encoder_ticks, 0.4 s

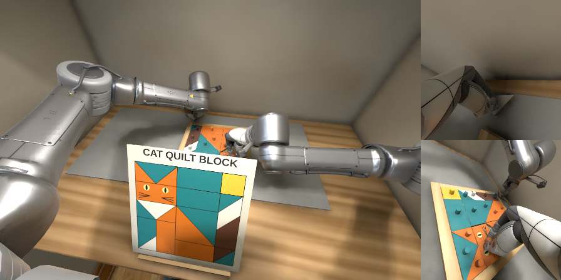R joints 64 45 -75 128 38 -68 62, 549 -6 51, 1 0 -100, 77 64 1, 1, tips 16 37 135, 17 62 136, 7 49 68, -11 46 60. L joints 83 40 -96 81 56 -75 110, 798 200 35, 0 0 -100, -76 -65 0, 0, tips 16 -37 134, 17 -61 135, 7 -47 72, -11 -44 64. Torso joints 639. Base. Camera 137 13 543, 69 11 -71, 16 -99 0
2771,2560,1189,3499,2479,1278,2753,1,16,37,135,17,62,136,7,49,68,-11,46,60,2991,2501,958,2968,2682,1196,3302,0,16,-37,134,17,-61,135,7,-47,72,-11,-44,64,639,0,0,2048

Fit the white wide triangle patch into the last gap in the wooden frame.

2769,2559,1189,3499,2477,1278,2752,4,16,35,135,17,63,136,7,49,68,-11,46,60,3017,2526,957,3006,2694,1199,3278,0,16,-46,131,18,-52,132,7,-48,68,-11,-46,60,639,0,0,2048
